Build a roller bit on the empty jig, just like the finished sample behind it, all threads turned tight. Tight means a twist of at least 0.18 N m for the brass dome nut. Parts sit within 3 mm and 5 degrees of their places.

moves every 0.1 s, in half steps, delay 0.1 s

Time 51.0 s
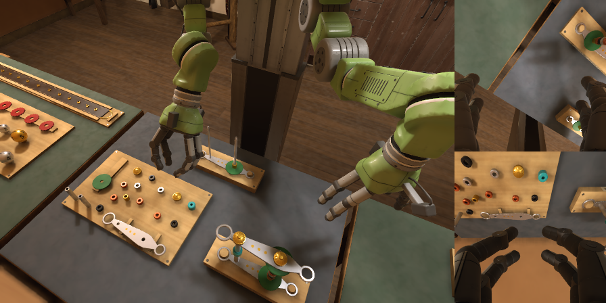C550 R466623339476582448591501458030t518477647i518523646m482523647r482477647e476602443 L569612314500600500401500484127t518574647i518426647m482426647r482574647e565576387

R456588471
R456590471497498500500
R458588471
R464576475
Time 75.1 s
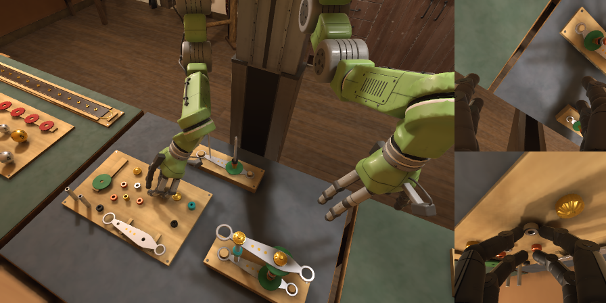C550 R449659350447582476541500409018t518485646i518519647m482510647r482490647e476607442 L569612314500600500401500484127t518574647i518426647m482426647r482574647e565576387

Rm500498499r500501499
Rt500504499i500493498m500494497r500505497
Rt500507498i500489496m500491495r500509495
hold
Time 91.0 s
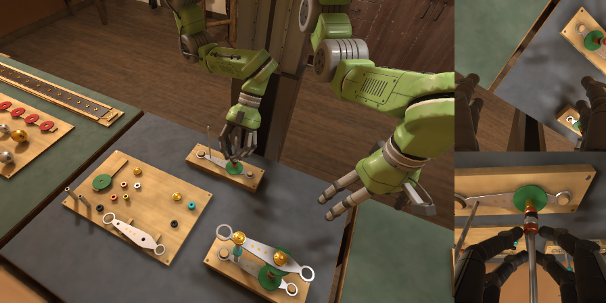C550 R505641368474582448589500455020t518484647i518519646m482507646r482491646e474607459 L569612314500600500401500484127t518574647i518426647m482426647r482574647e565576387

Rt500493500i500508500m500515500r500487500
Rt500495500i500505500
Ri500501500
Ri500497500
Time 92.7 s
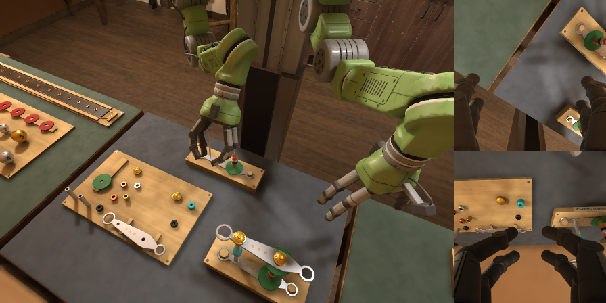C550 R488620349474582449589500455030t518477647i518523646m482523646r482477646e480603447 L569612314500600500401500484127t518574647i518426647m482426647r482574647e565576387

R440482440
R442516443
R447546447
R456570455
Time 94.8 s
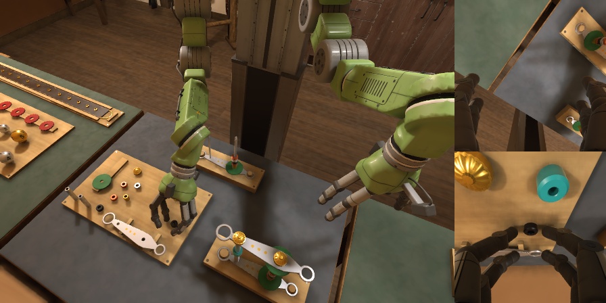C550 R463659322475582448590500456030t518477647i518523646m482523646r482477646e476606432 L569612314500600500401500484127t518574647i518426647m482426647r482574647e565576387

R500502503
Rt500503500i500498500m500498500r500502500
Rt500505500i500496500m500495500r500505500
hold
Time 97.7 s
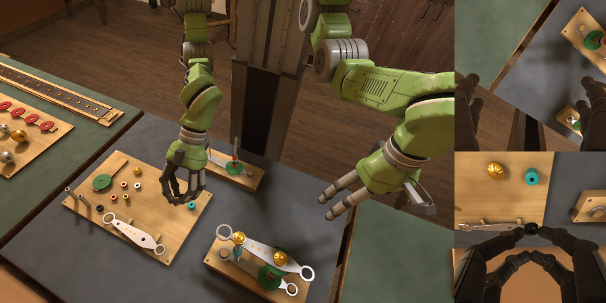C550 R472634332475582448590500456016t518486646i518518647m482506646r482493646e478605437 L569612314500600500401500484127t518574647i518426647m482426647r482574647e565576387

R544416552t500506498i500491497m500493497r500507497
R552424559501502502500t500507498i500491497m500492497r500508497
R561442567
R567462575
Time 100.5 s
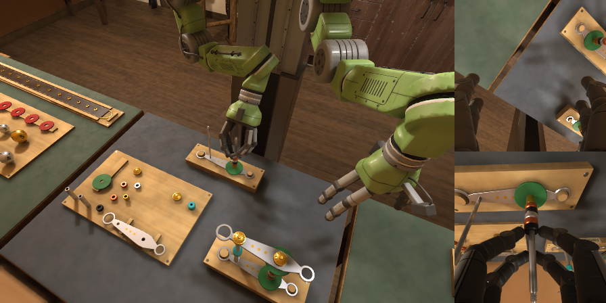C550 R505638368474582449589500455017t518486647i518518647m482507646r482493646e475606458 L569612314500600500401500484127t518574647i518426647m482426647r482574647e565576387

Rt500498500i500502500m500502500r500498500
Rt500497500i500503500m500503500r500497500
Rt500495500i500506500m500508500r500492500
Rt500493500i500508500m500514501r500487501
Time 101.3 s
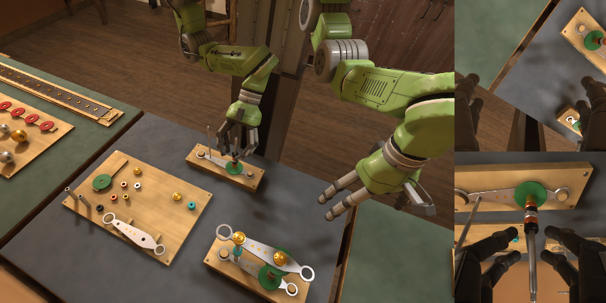C550 R505638368474582449589500455034t518477647i518526647m482522647r482478647e475606458 L569612314500600500401500484127t518574647i518426647m482426647r482574647e565576386

hold
Ri500498500
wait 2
R500484503500502500500
R500464503500504500500
R500436503500506500500
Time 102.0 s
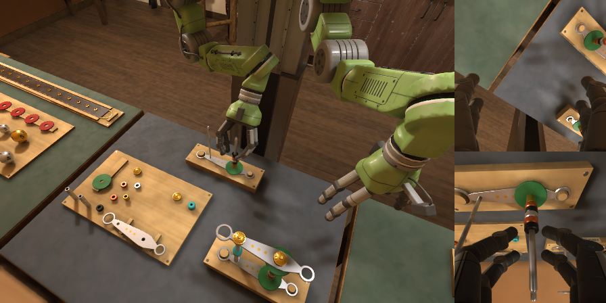C550 R505637368474582449589500454030t518477647i518523647m482523647r482477647e475606458 L569612314500600500401500484127t518574647i518426647m482426647r482574647e565576386

R500414503498508501500
R498406504498510501500
R494412502500510500500
R477434500500508500500
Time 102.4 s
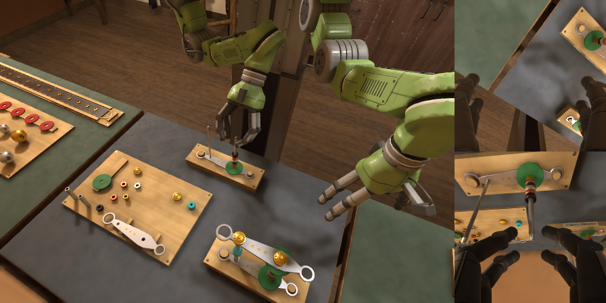C550 R505621368471582450586500449030t518477647i518523647m482523647r482477647e479602453 L569612314500600500401500484127t518574647i518426647m482426647r482574647e565576387

R456458495500508500500
R430480493500510500500
R409494489500510500500
R399498486498510501500
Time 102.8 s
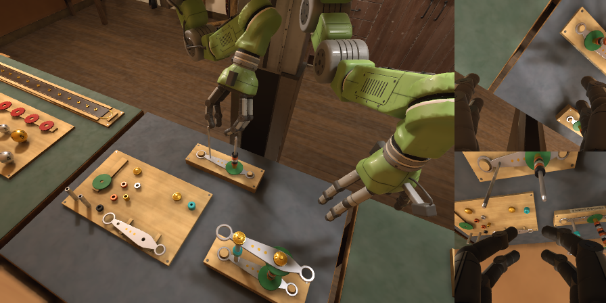C550 R496611366468582452583500444030t518477647i518523647m482523647r482477647e480599451 L569612314500600500401500484127t518574647i518426647m482426647r482574647e565576386

R398498487498510501500
R398498487500512500500
R399500486501512502500
R401502485500510503500
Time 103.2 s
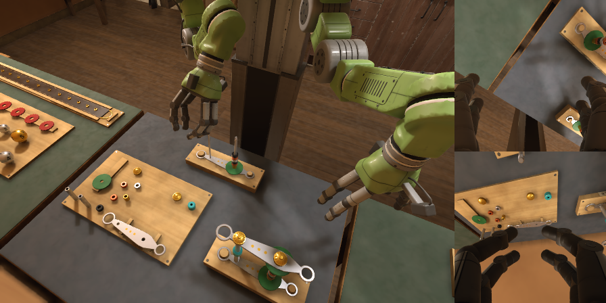C550 R474610363465582455578499438030t518477647i518523647m482523647r482477647e477601453 L569612314500600500401500484127t518574647i518426647m482426647r482574647e565576387

R404510485498510501500
R413530488498510501500
R426554491498510501500
R434570492500510503500
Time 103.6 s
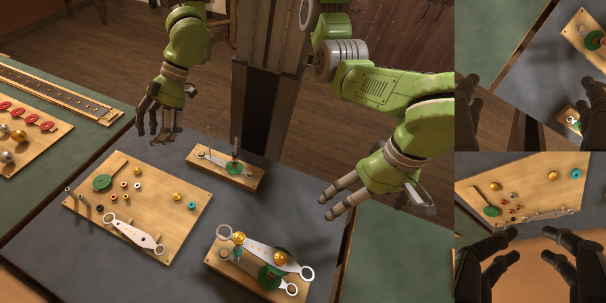C550 R453614359462582458574500432030t518477647i518523647m482523647r482477647e476602452 L569612314500600500401500484127t518574647i518426647m482426647r482574647e565576387

R437576493498510501500
R437580493498510501500
R437582493498510501500
R437582490500510500500
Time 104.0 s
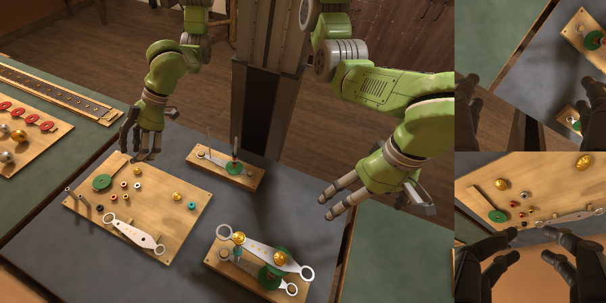C550 R438630358458582461568500427030t518477647i518523647m482523647r482477647e475606453 L569612314500600500401500484127t518574647i518426647m482426647r482574647e565576387

R440580490500510500500
R447570493498510501500
R454560495498508501500
R468542497
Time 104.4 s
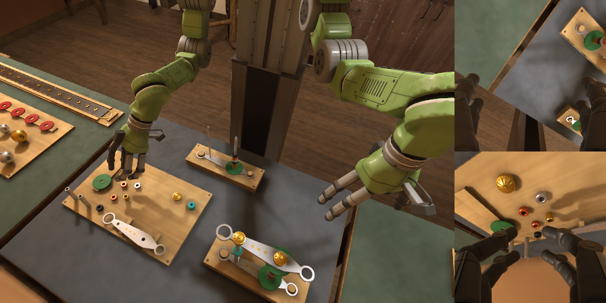C550 R425647355455582464562500422030t518477647i518523647m482523647r482477647e474608451 L569612314500600500401500484127t518574647i518426647m482426647r482574647e565576387

R484524499498502501500
R494510502
hold
R501500502
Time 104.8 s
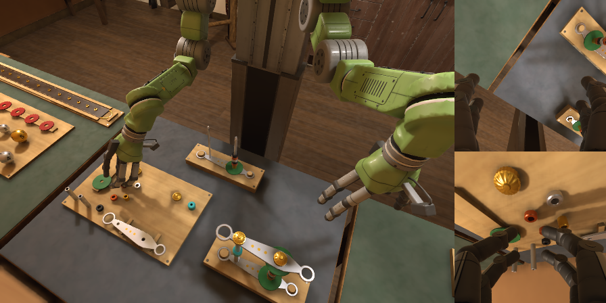C550 R420653355454582465561500420030t518477647i518523647m482523647r482477647e473608450 L569612314500600500401500484127t518574647i518426647m482426647r482574647e565576387

hold
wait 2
R500500500
hold
hold
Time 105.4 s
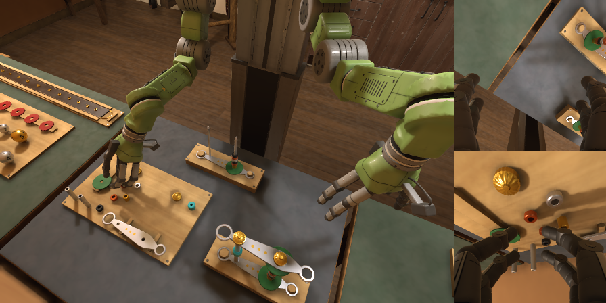C550 R420653354454582465561500421030t518477647i518523647m482523647r482477647e473608450 L569612314500600500401500484127t518574647i518426647m482426647r482574647e565576387

hold
R500510503
R498524501
R498526501
R500520503
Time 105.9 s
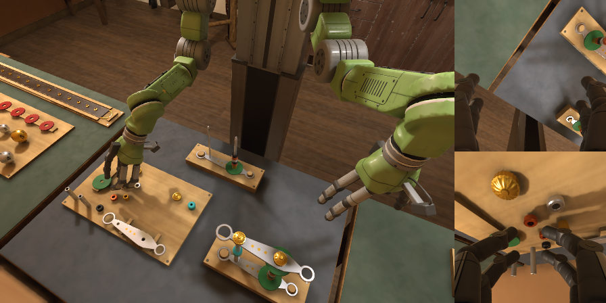C550 R420656354454582465561500421030t518477647i518523647m482523647r482477647e473608450 L569612314500600500401500484127t518574647i518426647m482426647r482574647e565576387

R500512503
hold
hold
Rt500504500i500497500m500496500r500503500
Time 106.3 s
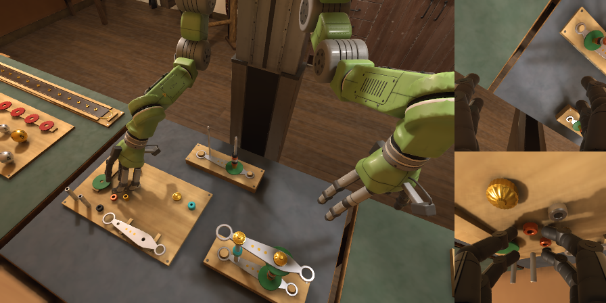C550 R420659354454581465561500421030t518477647i518523647m482523647r482477647e473608450 L569612314500600500401500484127t518574647i518426647m482426647r482574647e565576387

Rt500506500i500495500m500494500r500505500
Rt500506500r500505500
Rt500506500i500495500m500494500r500505500
Rt500506500i500495500m500494500r500505500
Rt500506500i500495500m500494500r500505500
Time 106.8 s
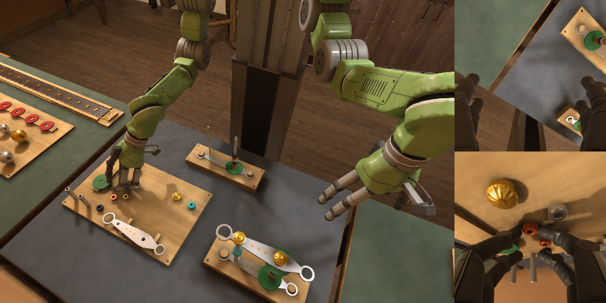C550 R420659354454582465561500421020t518483647i518519647m482517647r482482647e473608450 L569612314500600500401500484127t518574647i518426647m482426647r482574647e565576387

Rt500501500i500499500m500494500r500505500
Rt500501499m500494500r500506500
Rm500494500r500506500
Rm500494499r500506499
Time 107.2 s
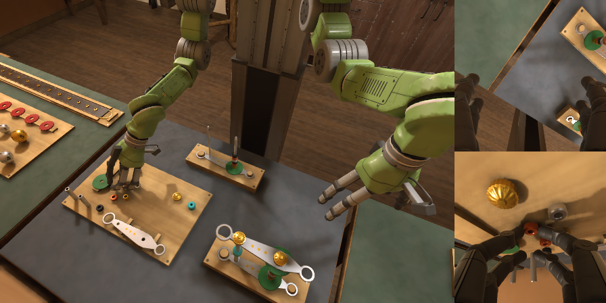C550 R420659354454582465561500421017t518485648i518518647m482510647r482488647e473608450 L569612314500600500401500484127t518574647i518426647m482426647r482574647e565576387

Rr500506499
Rt500504499i500495499m500496498r500503499
Rt500507498i500490497m500491496r500508497
Rt500509497i500488496m500490495r500509496
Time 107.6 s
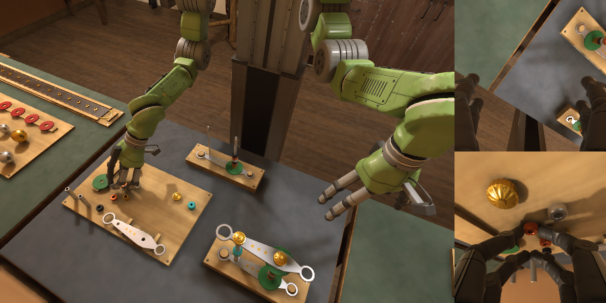C550 R420659354454582465561500421017t518485647i518518647m482506647r482492647e473608450 L569612314500600500401500484127t518574647i518426647m482426647r482574647e565576387

Ri500488496m500490495r500510495
Rm500490495
hold
Rr500509496
hold
R500498503
R502484503
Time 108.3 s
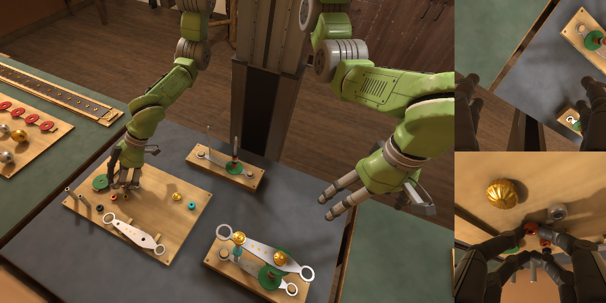C550 R420659354454582465561500421015t518487647i518517647m482505646r482493646e473608450 L569612314500600500401500484127t518574647i518426647m482426647r482574647e565576387

R505466504t500506498i500490497m500492497r500508497
R524442505500496500500t500504498i500493498m500495498r500504498
R544426509500492500500
R560420513500488500500
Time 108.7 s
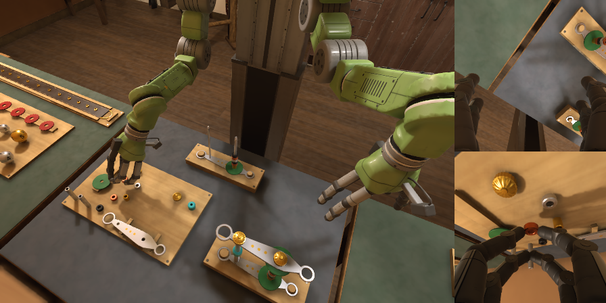C550 R424650355455582464562500422015t518486647i518517647m482505646r482493646e473608451 L569612314500600500401500484127t518574647i518426647m482426647r482574647e565576387

R567418512500486500500t500505498i500492497m500494497r500506497
R570420513500486500500t500506498i500491497m500493497r500507497
R570422513502488499500t500507498i500490497m500492497r500508497
R574424512502486499500i500489496m500491496r500509496
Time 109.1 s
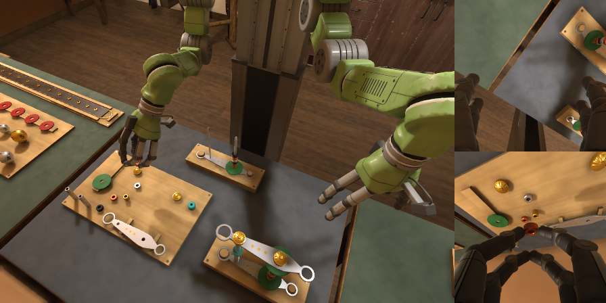C550 R438633358458581460570500428015t518486647i518517647m482505646r482493646e475607455 L569612314500600500401500484127t518574647i518426647m482426647r482574647e565576387

R578428514500486500500t500508497i500488496m500490496r500510496
R584438515500486500500
R590448517500486500500
R596462518500486497500
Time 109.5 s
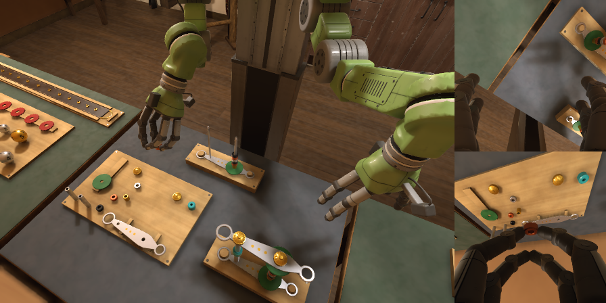C550 R456618360462581456577500436015t518487647i518517647m482504646r482493646e475604455 L569612314500600500401500484127t518574647i518426647m482426647r482574647e565576387

R602476518500486497500
R603488517500486500500
R604498519500486500500
R604502519502486499500
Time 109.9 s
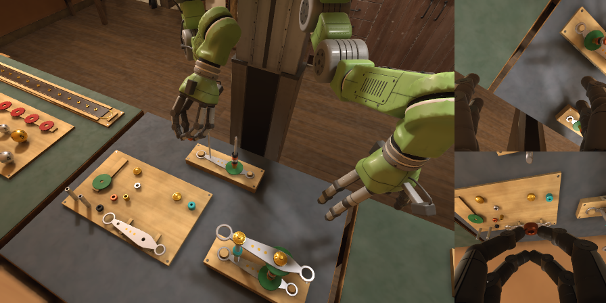C550 R478614363467581452583501444014t518487647i518517647m482504646r482493646e476603456 L569612314500600500401500484127t518574647i518426647m482426647r482574647e565576387

R604502519500486497500
R593502517499488498500
R578502517500490500500
R554502512502492499500t500507497i500490497m500492496r500508497
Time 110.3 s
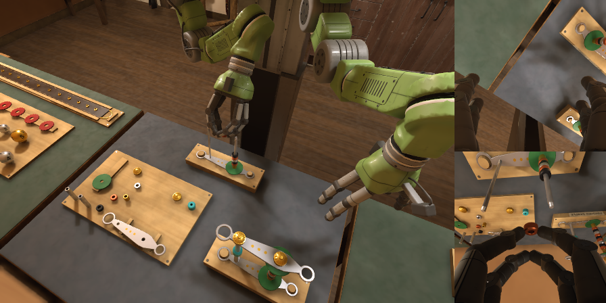C550 R499615367471581449587500452014t518487647i518517647m482504646r482493646e478602454 L569612314500600500401500484127t518574647i518426647m482426647r482574647e565576387

R533502507500494497500t500506497i500491497m500493496r500507497
R514500505t500505498i500492497m500494497r500506497
R502498503t500504499i500493498m500496498r500505498
hold
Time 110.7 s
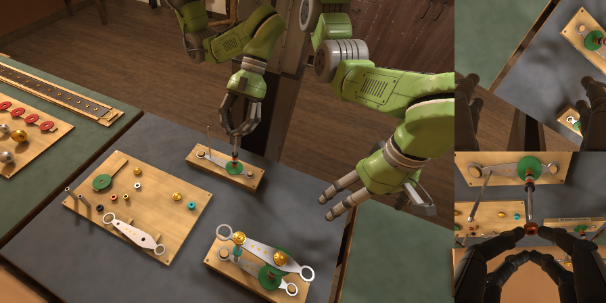C550 R505615368474582449589500454015t518486647i518517647m482505646r482493646e480602452 L569612314500600500401500484127t518574647i518426647m482426647r482574647e565576386

hold
Rm500495498
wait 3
R498510504
R498520501
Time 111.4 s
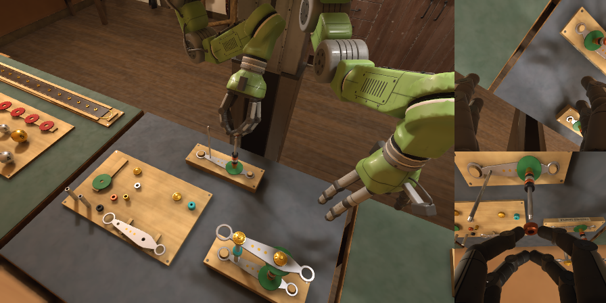C550 R505615368474582449589500455015t518486647i518517647m482505646r482492646e480602452 L569612314500600500401500484127t518574647i518426647m482426647r482574647e565576386

R500522503
R500524503
R500534503
R498546504
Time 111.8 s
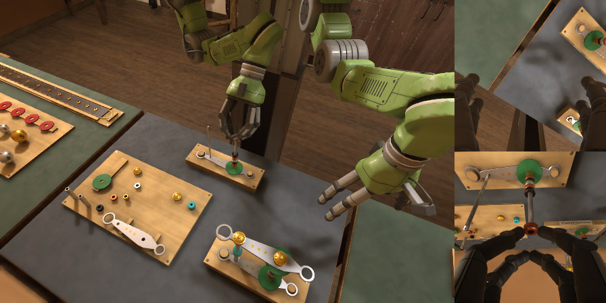C550 R505620368474582449589500455015t518486647i518517647m482505646r482492646e479604453 L569612314500600500401500484127t518574647i518426647m482426647r482574647e565576387

R498556504
R500560503
R500548503
R500530503i500495498m500496498r500504498
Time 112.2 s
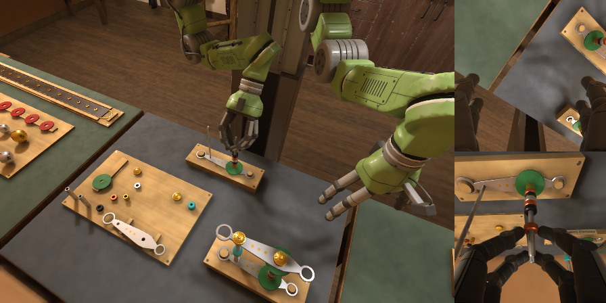C550 R505632368474582449589500454015t518486647i518517647m482505646r482492646e476606456 L569612314500600500401500484127t518574647i518426647m482426647r482574647e565576387

R500512503t500501500i500498500m500499500r500501500
Rt500499500i500501500m500501500r500499500
Rt500498500i500501500m500501500r500499500
Rt500498500i500502500m500502500r500498500
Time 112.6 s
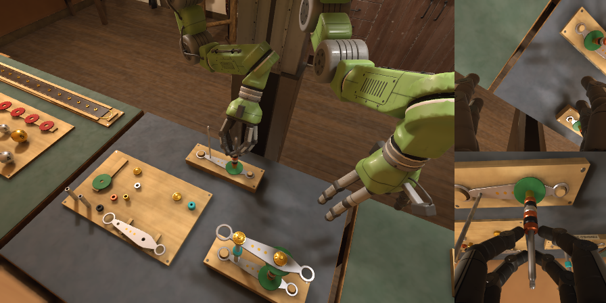C550 R505636368474582449589500455017t518485648i518518647m482506647r482492647e475607457 L569612314500600500401500484127t518574647i518426647m482426647r482574647e565576386

Rt500498500i500503500m500503500r500497500
Rt500495500i500506500m500507500r500493500
Rt500492499i500509500m500515500r500487500
Rt500495499i500506499m500514500
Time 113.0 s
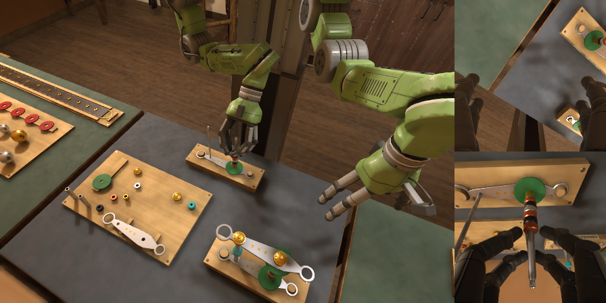C550 R505636367474582449589500455023t518482648i518521647m482509647r482489646e475607457 L569612314500600500401500484127t518574647i518426647m482426647r482574647e565576386

Ri500501499
Ri500497500
hold
hold
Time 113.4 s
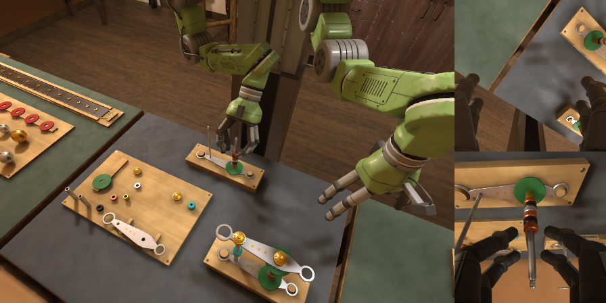C550 R505636368474582449589500455032t518477647i518525647m482522647r482478647e475607457 L569612314500600500401500484127t518574647i518426647m482426647r482574647e565576387

hold
R500484503
R500464503
R498436504
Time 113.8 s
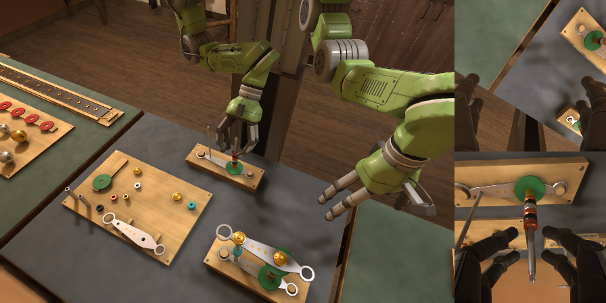C550 R505634368474582449589500455030t518477647i518523647m482523647r482477647e476606457 L569612314500600500401500484127t518574647i518426647m482426647r482574647e565576386

R498414504500502500500
R497412502
R490422500
R466446495501504502500
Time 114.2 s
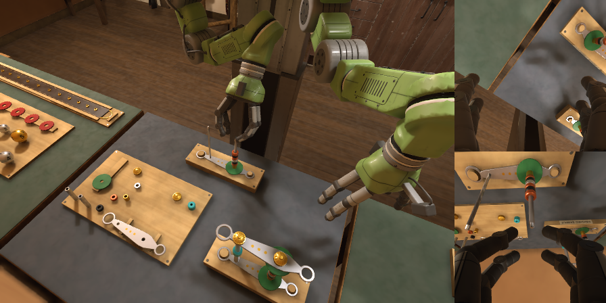C550 R504615368474582449589499454030t518477647i518523647m482523647r482477647e480602452 L569612314500600500401500484127t518574647i518426647m482426647r482574647e565576386

R443470491
R422486486498502501500
R405494484498502501500
R397498483
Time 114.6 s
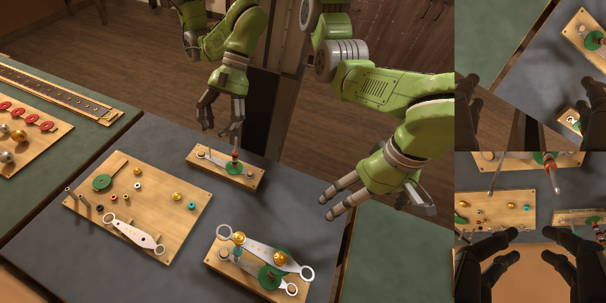C550 R491611365473582450588500453030t518477647i518523647m482523647r482477647e478602452 L569612314500600500401500484127t518574647i518426647m482426647r482574647e565576386

R397498483498502501500
R400500483498504501500
R404504482
R415524484
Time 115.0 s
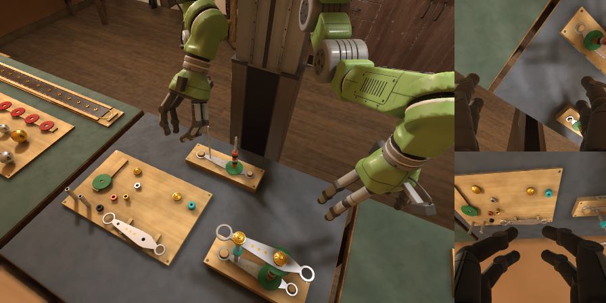C550 R469611360472582450587500451030t518477647i518523647m482523647r482477647e476603454 L569612314500600500401500484127t518574647i518426647m482426647r482574647e565576387

R425544487498502501500
R434564489
R441578492500504500500
R444584492
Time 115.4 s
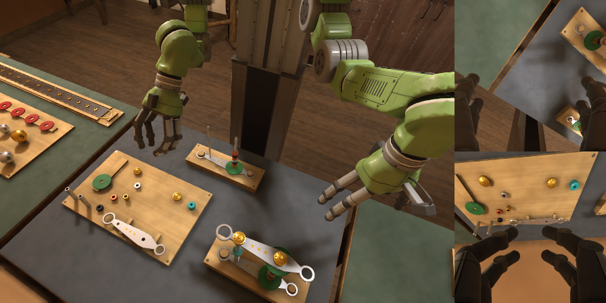C550 R453622357472582450587500450030t518477647i518523647m482523647r482477647e475605456 L569612314500600500401500484127t518574647i518426647m482426647r482574647e565576387

R443586491498502501500
R443586491498502501500
R446584491
R451574492498502501500
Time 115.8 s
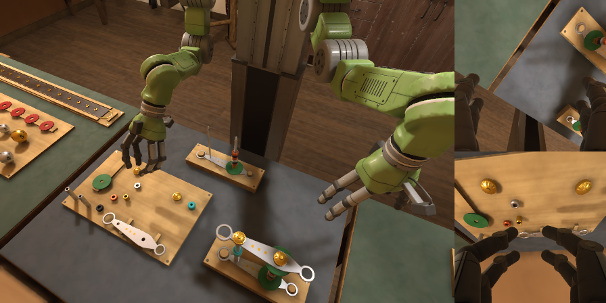C550 R440640355471582451586500448030t518477647i518523647m482523647r482477647e476608458 L569612314500600500401500484127t518574647i518426647m482426647r482574647e565576387

R460562493
R472544496500502500500
R483526498
R493514500
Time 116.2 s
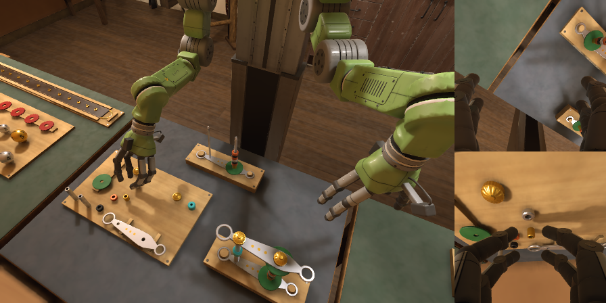C550 R432652353470582451585500447030t518477647i518523647m482523647r482477647e475609457 L569612314500600500401500484127t518574647i518426647m482426647r482574647e565576387

hold
hold
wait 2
R498510501
R498522501
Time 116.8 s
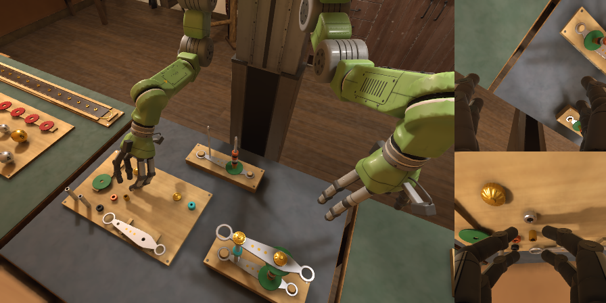C550 R432653353470582451585500447030t518477647i518523647m482523647r482477647e475609456 L569612314500600500401500484127t518574647i518426647m482426647r482574647e565576387

R498526501
R500522503
R500512503
hold
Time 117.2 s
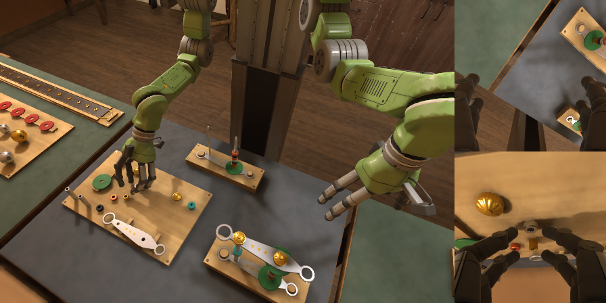C550 R431658353470582451585500447030t518477647i518523647m482523647r482477647e475609456 L569612314500600500401500484127t518574647i518426647m482426647r482574647e565576387

hold
Rt500503500i500497500m500497500r500503500
Rt500505500i500494500m500495500r500505500
Rm500495500
Rt500505500i500494500m500495500r500505500
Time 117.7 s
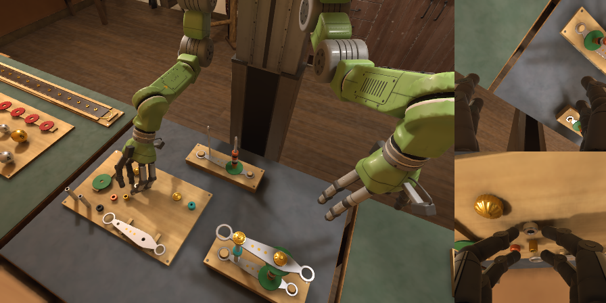C550 R431659352470582451585500447027t518480647i518522647m482521647r482479647e475609456 L569612314500600500401500484127t518574647i518426647m482426647r482574647e565576387

Rt500505500i500494500m500495500r500505500
Rt500505500i500494500m500495500r500505500
Rt500505500i500494500m500495500r500505500
Rt501500500i500499499m500495500r500505500
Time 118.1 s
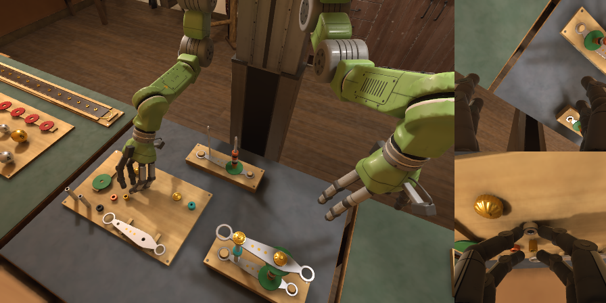C550 R431659352470582451585500447017t518485647i518517647m482515647r482485647e475609456 L569612314500600500401500484127t518574647i518426647m482426647r482574647e565576387

Rm500495500r500505500
Rt500499499m500495500r500505500
Rm500495500r500505500
Rm500495500r500505500
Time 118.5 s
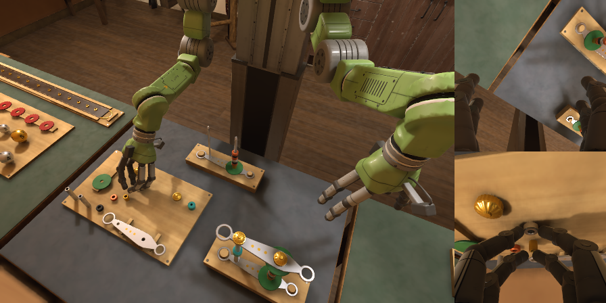C550 R431659352470582451585500447018t518485647i518518647m482509647r482491647e475609456 L569612314500600500401500484127t518574647i518426647m482426647r482574647e565576387

Rt500504499i500495498m500496498r500503498
Rt500507498i500490497m500492496r500507496
Rt500508497i500489496m500491495r500509495
Rt500506498i500491497m500493497r500507497
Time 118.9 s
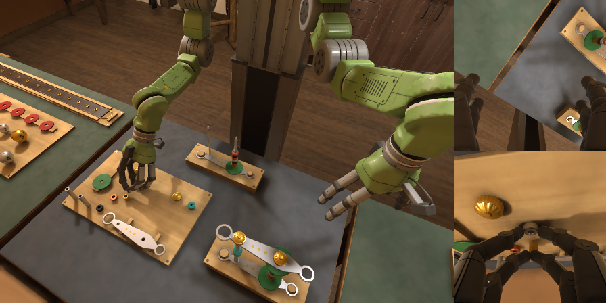C550 R431659353470582451585500447016t518485646i518517646m482506646r482493646e475609456 L569612314500600500401500484127t518574647i518426647m482426647r482574647e565576387

Rt500504499i500494499m500497499r500504499
Rt500503499i500495499r500503499
Rm500497498r500504498
R501498502t500505498i500493497m500495497r500506497
R501484502t500506498i500492497m500494497
R505464504t500505498i500493498m500495498r500505498
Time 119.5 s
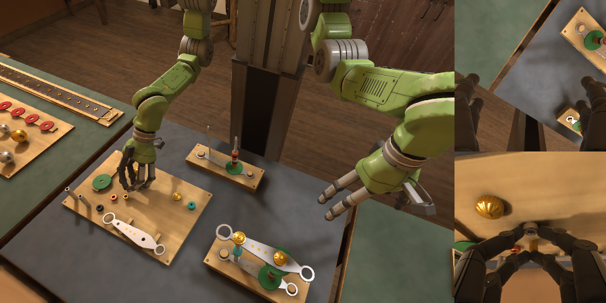C550 R432659353470582451585500447015t518485646i518516646m482506646r482494646e475609456 L569612314500600500401500484127t518574647i518426647m482426647r482574647e565576387

R522438506t500504499i500495499m500497499r500503499
R543420510498498501500
R557414512500496500500
R564412515i500493498m500495498r500504498
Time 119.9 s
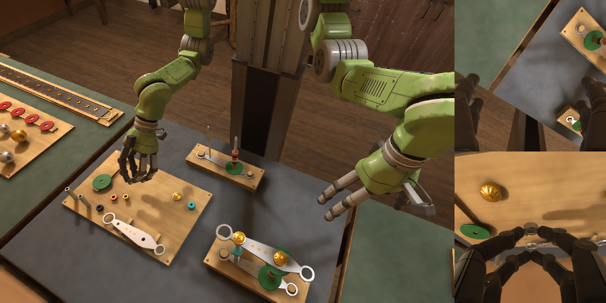C550 R438645354470582451586500448016t518486647i518517647m482507646r482494646e476608459 L569612314500600500401500484127t518574647i518426647m482426647r482574647e565576387

R565414513500498500500t500505498i500492497r500505497
R568416514500496500500t500506498i500491497m500493497r500506497
R574422515t500507497r500507497
R578428517500498500500i500490496m500492496r500508497
